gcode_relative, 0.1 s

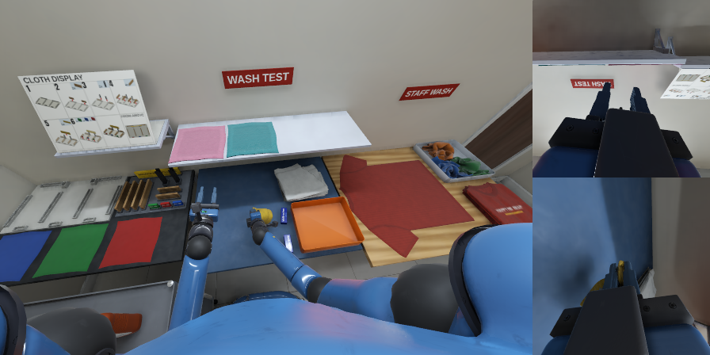R 553 16 888, 80 14 -58, 59 4 81, 12. L 519 180 1170, 100 -2 -5, 4 98 21, 38. Base. Head -6 52. Camera 105 -8 1761, 61 -7 -79, -11 -99 0

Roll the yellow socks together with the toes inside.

T1 G91 G1 X-3.2 Y3.6 Z-9.8 A-0.8 B-0.7 C2.4 S7.7
T2 G91 G1 X1.6 Y0.7 Z3.3 A-3.5 B0.4 C0.0 S37.6
